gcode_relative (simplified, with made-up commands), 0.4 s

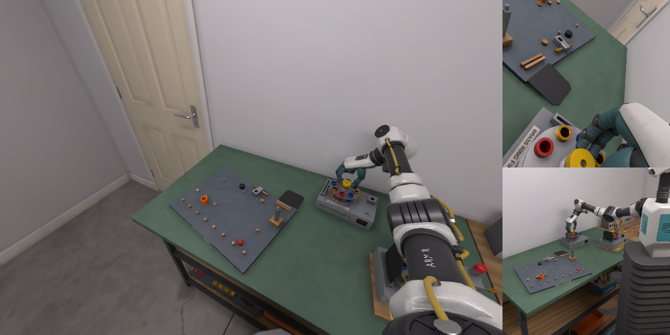R 463 -612 989, 0 0 -100, 82 58 0, 25, tips 15 26 124, 24 67 125, 5 67 125, -10 40 63, -21 39 56. Base. Head -22 38. Camera 75 -40 1524, 72 -29 -62, -38 -93 0

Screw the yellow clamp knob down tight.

G91 G1 X-0.1 Y1.5 Z-0.7 A-0.1 B-0.2 C-24.6 S10.8
M100 (thumb) 0.9 1.4 0.6
M100 (index) -0.3 -1.9 0.8
M100 (middle) 0.5 -1.8 -0.2
M100 (ring) 0.1 -0.1 -3.0
M100 (little) -0.5 0.8 -2.8
